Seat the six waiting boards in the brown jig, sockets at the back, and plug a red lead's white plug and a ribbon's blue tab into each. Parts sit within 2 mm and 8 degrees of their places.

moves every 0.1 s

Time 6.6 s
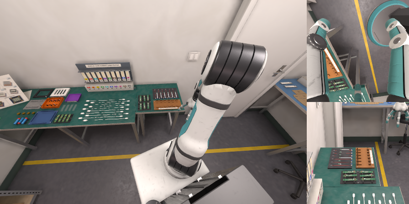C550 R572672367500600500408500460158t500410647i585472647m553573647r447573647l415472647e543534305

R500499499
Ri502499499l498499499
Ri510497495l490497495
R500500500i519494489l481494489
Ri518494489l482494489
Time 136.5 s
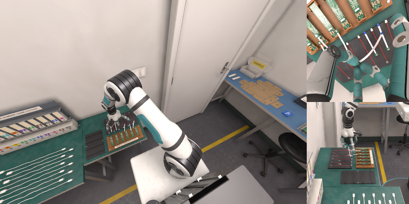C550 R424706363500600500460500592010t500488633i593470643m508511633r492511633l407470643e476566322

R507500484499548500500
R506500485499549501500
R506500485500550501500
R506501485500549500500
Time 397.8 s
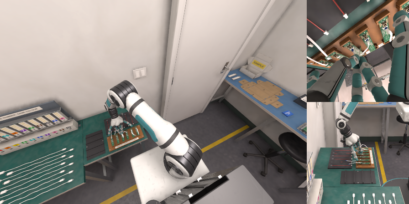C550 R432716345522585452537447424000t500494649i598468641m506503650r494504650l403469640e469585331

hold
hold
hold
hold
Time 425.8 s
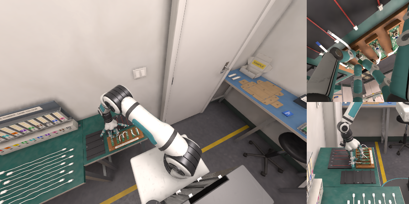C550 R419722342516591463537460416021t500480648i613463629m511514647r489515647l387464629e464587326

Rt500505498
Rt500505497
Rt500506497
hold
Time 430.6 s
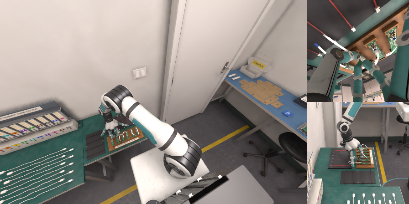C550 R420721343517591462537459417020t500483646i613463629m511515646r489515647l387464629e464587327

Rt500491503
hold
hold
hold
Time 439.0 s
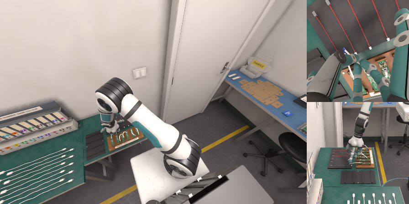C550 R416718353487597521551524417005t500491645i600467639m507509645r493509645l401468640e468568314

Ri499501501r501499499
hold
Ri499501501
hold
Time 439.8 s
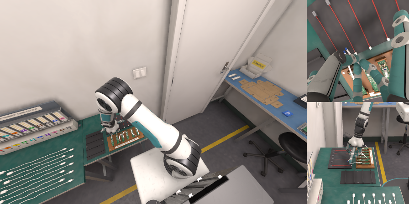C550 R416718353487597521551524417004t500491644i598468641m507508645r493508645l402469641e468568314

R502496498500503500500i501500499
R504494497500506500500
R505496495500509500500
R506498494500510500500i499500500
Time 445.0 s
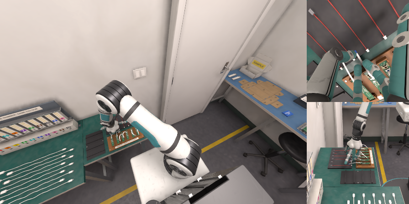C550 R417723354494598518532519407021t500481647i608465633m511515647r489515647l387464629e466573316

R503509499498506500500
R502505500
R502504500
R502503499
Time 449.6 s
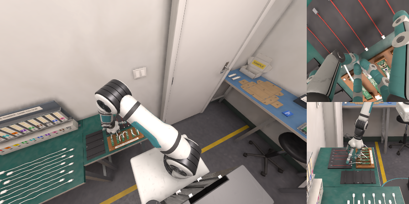C550 R418721353491597522536524410007t500489644i598468641m507509645r493510645l402468641e466571315

hold
hold
hold
hold
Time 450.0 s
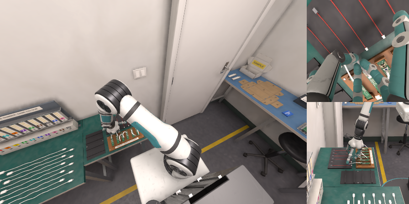C550 R418721353491597522536524410007t500489644i598468641m507509645r493510645l402468641e466571315

hold
hold
hold
hold
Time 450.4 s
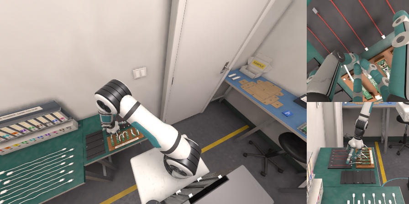C550 R418721353491597522536524410007t500489644i598468641m507509645r493510645l402468641e466571315

hold
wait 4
R501497500
R500495500
R500495500
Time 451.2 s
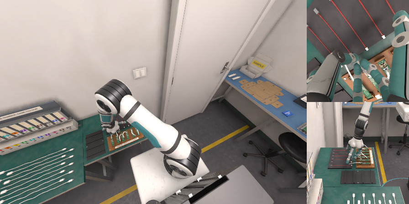C550 R417720353491597522536524410007t500489644i598468641m507509645r493510645l402468641e467570315

R499496500
R498497500
R497499501
R498503501500499500500
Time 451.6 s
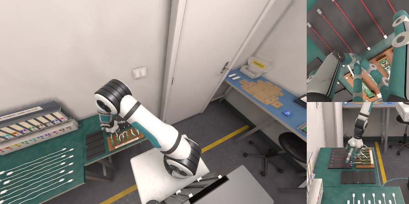C550 R416719354491597522536524410007t500489644i598468641m507509645r493510645l402468641e466570315

R500505500
R501505500
R501505500
R501505500
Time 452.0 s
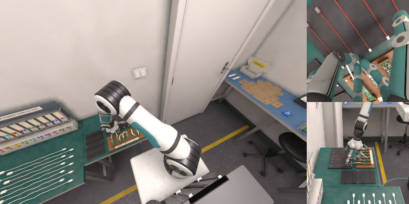C550 R416722354491597522537524410007t500489644i598468641m507509645r493510645l402468641e465572315

R501506499
R501506499
R501505500
R501502500t500498500i504499497m500501500r500501500l496499497
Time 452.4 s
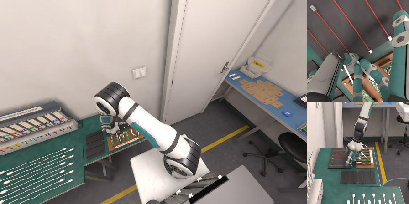C550 R416725354491597522537524410007t500489644i598468641m507509645r493510645l402468641e464575316

Rt500495502i510497492m502504501r498504501l490497493
Rt500493502i512496491m503506501r497505501l488496491
Ri512496491l489497491
Ri506498495m502503501r498503501l493498494
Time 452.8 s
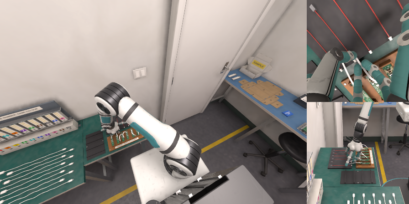C550 R416725354491597522537524410018t500482646i610465632m510514646r490514646l391464632e464575316

Ri503499497
hold
hold
hold
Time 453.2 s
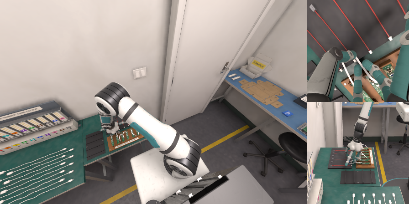C550 R416725354491597522537524410021t500481646i612464629m510515646r489515646l387463629e464575316

hold
hold
R501503500
R501506500
hold
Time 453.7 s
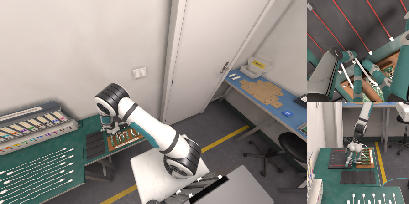C550 R416727354491597522537524410021t500481646i612464629m511515646r489515646l387463629e463576316

R501500499
hold
hold
Rt500501500m499499500r501499500
Rt500505500m497497500r503496500
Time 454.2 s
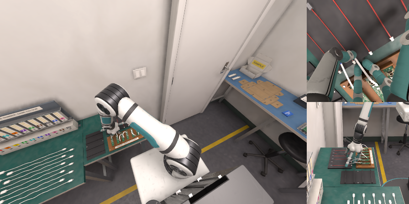C550 R416727354491597522537524410021t500482646i612464629m511514646r489515646l387463629e463576316

Rt500503499i499500501m498498499r501498499l502501502
Rt500504498i496501504m497497498r502497498l506502505
Rt500504498i494502505m497497498r502497498l506502505
Rt500503499i494502505l506502505
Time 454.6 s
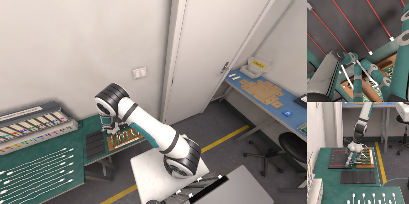C550 R416727354491597522537524410010t500488644i608465633m508510645r492511645l392465633e463576316

Ri494502505l506502505
Ri494502505l506502505
Ri494502504l506502504
hold
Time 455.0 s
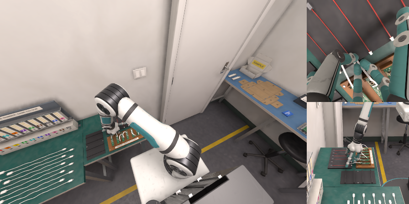C550 R416727354491597522537524410008t500488644i601467639m507509645r492510645l399467639e463576316

Rt500496502i511496491m502503502r498503502l489496491
Rt500499501i511497492m500501501r500501501l489496491
Rt500501500i503499498m499500500r501499500l497499497
Rt500503499l504502503
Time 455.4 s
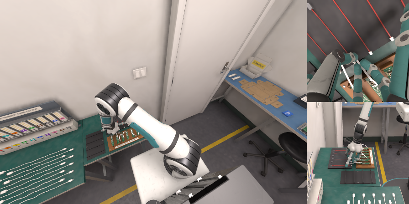C550 R416727354491597522537524410009t500488645i609465633m508510645r492511645l393465633e463576316

Rm499499499l505502504
Ri496501503l504501503
Ri496501503m499499500l505501504
Rt500497502i507498494m501502502r499501502l491497493
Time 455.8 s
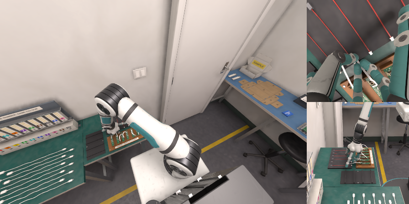C550 R416727354491597522537524410008t500489645i604466636m507509645r493510645l397466637e463576316

Rt500499500i507498494m500501500r500500501l491497493
Rt500498502i507498494m501502501r499501501l492498493
Ri503499497l497499497
R501498500r500501500
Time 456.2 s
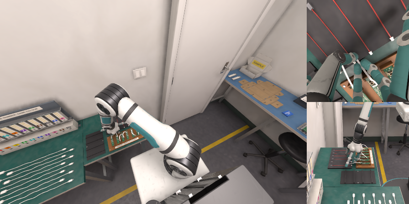C550 R416727354491597522537524410011t500487646i612464630m508511646r492511647l388464630e463576316

R501495500t500498500m500501501
R501491500500498500500t500499500
R501490499
R501490499500498500500t500502500m499498500r501499500
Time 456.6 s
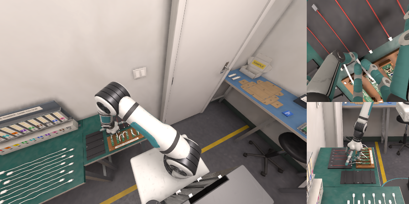C550 R416724354491597522538524411012t500486647i613464629m508512647r492511647l388463629e464574316

R501492499t500505500m497495500r503496500
R502494499t500505500m497495500
R502496499t500505500m496495499r503495500
R501496499t500505500m495494501r504495501
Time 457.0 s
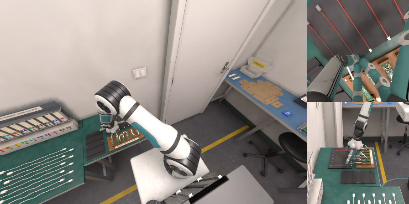C550 R416722354491597522540524411002t500492647i613463629m506507648r494507647l388463629e465572315

R501496498t500505500m495494501r505495502
R502495498t500506500m494493499r506494500
R501494499t500507500r506493497
R501493500t500507498i499500501l500500501
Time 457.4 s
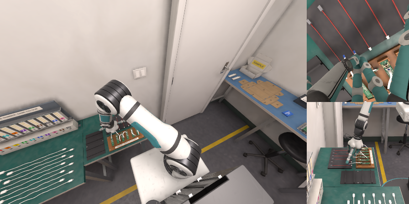C550 R416720353491597522540524411000t500494650i613463629m506505651r494505651l387463629e466571315

R501493500t500508494i495502505m492492495r507492495l505502505
R502493500t500508494i494502505
Ri494502505l506502505
Ri495501504l504501503
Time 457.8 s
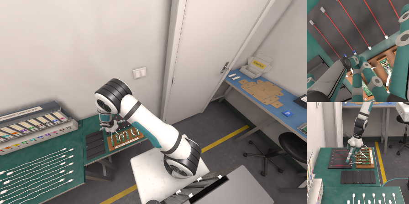C550 R416718354491597522540524411000t500494648i607465634m506505651r494504651l392465634e467569314

R501499499i494502504
Rl504501503
Ri496501503l505502503
Ri496501502
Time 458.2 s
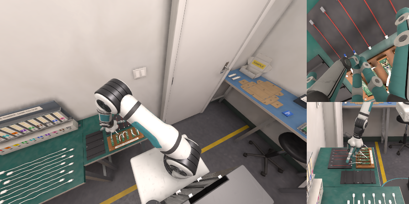C550 R416718353491597522540524411000t500494648i601467639m506505651r494504651l399467638e467569314

Rl504501502
Rl503501502
Ri499500501
hold
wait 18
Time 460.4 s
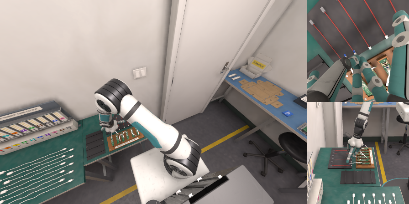C550 R416718353491597522540524411000t500494648i597468641m506505651r494504651l402468641e467569314

R503492498496502499500
R505486497491503496500
R505488498485505494500
R504494499480507493500
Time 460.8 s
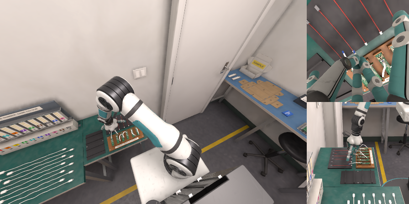C550 R417714353497599510536510407000t500494648i597468641m506505651r494504651l402468641e469568316

R503497500478507493500
R503498500477507494500
R505498500477507494500
R505498500477507495500
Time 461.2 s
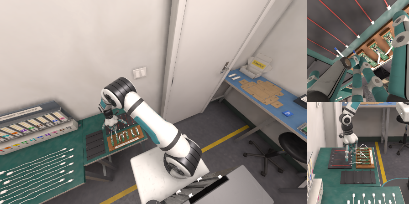C550 R418714351505598479526479406000t500494648i597468641m506505651r494505651l402468641e469577325

R506498499478507496500
R507499497480506496500
R507500494486504497500
R507502490492503499500
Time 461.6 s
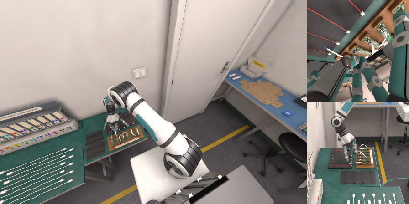C550 R421713350508586450515449415000t500494648i597468641m506505651r494505651l402468641e470587333

R508502488
R509502488
R506500491500500500500
hold
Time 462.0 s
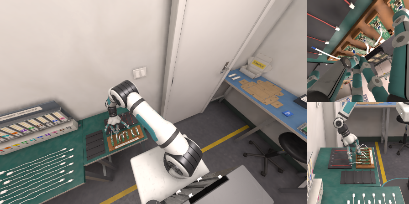C550 R424714345507584446513445418000t500494648i597468641m506505651r494505651l402468641e470586333

hold
hold
hold
hold
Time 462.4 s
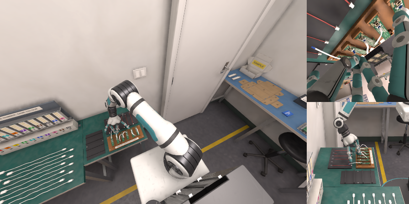C550 R423714344507584445513445418000t500494648i597468641m506505651r494505651l402468641e470586333

hold
hold
hold
hold
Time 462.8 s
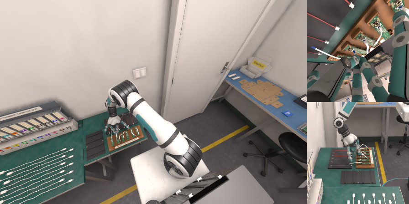C550 R423714345507584446513445418000t500494648i597468641m506505651r494505651l402468641e470586333

hold
hold
hold
hold
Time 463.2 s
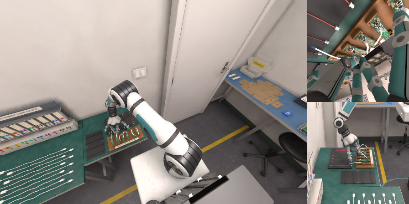C550 R423714345507584446513445418000t500494648i597468641m506505651r494505651l402468641e470586333

hold
R500501498
R500502496
R499503495
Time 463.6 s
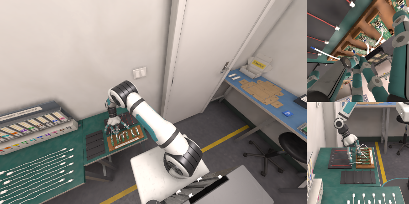C550 R423715344507584446513445418000t500494648i597468641m506505651r494505651l402468641e470586333

R499502495
hold
hold
R501499499
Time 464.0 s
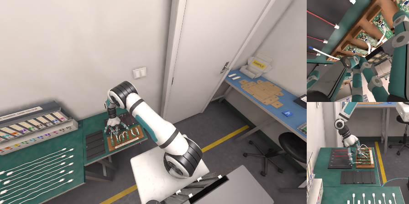C550 R423716343507584446513445418000t500494648i597468641m506505651r494505651l402468641e469587332

hold
hold
hold
hold
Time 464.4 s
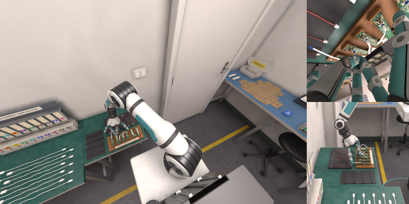C550 R423716343507584446513445418000t500494648i597468641m506505651r494505651l402468641e469587332

hold
hold
hold
hold
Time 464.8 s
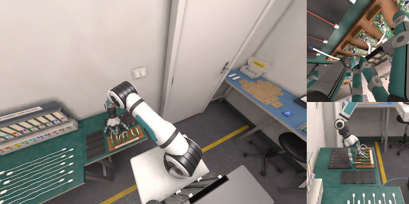C550 R423716343507584446513445418000t500494648i597468641m506505651r494505651l402468641e469587332

hold
hold
hold
hold
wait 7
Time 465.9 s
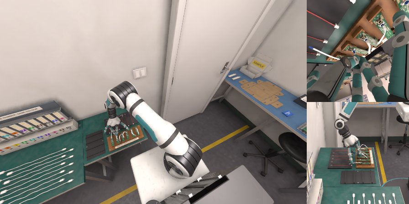C550 R423716343507584446513445418000t500494648i597468641m506505651r494505651l402468641e469587332

hold
hold
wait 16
R501499499
R501500498
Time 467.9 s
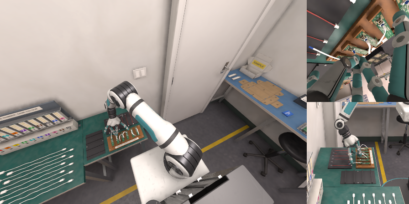C550 R422716343507584446513445418000t500494648i597468641m506505651r494505651l402468641e469587332

R501500497
R501500497
R500500497
R501501498
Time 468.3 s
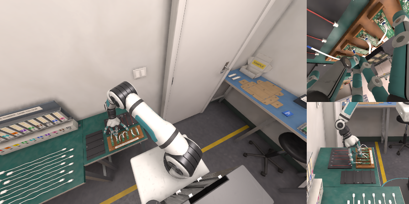C550 R422716341507584446513445418000t500494648i597468641m506505651r494505651l402468641e469587332

hold
R503500500
hold
R502499499
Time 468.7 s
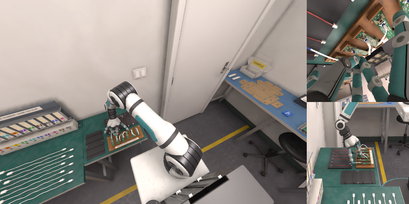C550 R423717341507584446513445418000t500494648i597468641m506505651r494505651l402468641e469587332

R502499499
hold
hold
hold
hold
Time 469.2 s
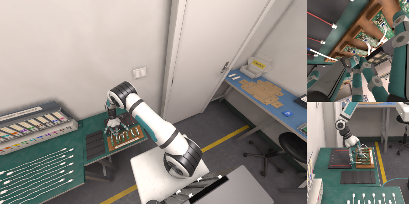C550 R423717341507584446513445418000t500494648i597468641m506505651r494505651l402468641e469587332

hold
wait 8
R500499499
hold
R500499498
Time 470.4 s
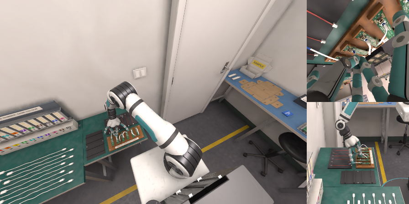C550 R423717341507584446513445418000t500494648i597468641m506505651r494505651l402468641e469587332

R500499498
R500499498
R500500498
hold
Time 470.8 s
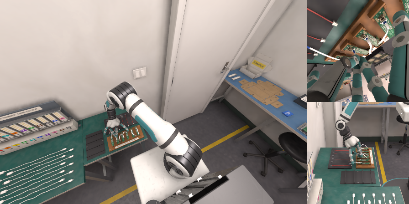C550 R422717340507584446513445418000t500494648i597468641m506505651r494505651l402468641e468587331

hold
hold
hold
hold
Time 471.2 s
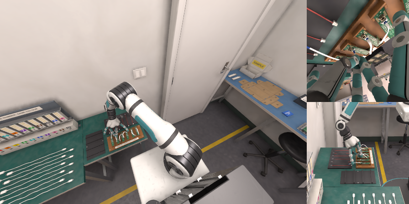C550 R422717340507584446513445418000t500494648i597468641m506504650r494504650l402468641e468587331

hold
hold
hold
R501500500500500499500
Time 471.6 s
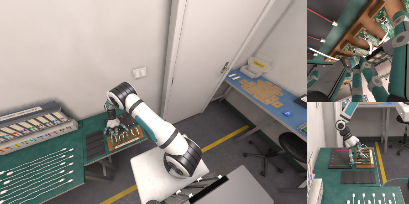C550 R422717340507584446513445418000t500494648i597468641m506504650r494504650l402468641e468587331

R501501500500500498500
R501501500
hold
hold
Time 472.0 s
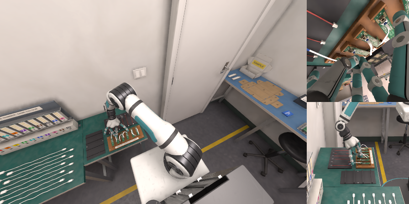C550 R422718341509583445512445418000t500495648i597468641m506504650r494504650l402468641e468588332

hold
hold
R502500498
R503501496
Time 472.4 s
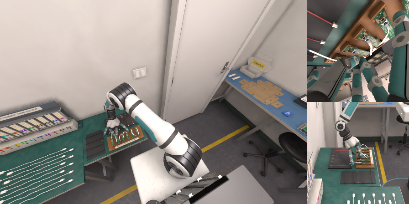C550 R422718341509583445512445418000t500495648i597468641m506504650r494504650l402468641e468588331

R502501496502497501500
R501501497503493501500
R501501497504491501500
R501501498504491501500
